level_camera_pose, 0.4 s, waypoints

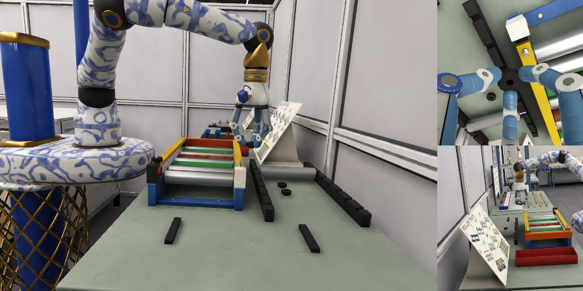R 90 115 668, 0 100 1, -59 -1 81, 24, tips 0 -20 145, 18 10 146, -17 10 145. Base. Camera 286, 1 19 98, 100 -4 0
R523529417500600501441499581024t500500500i500500500m500500500 B500500500

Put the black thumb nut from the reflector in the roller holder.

R531529418501600501504499600009t500509496i488495495m512492494
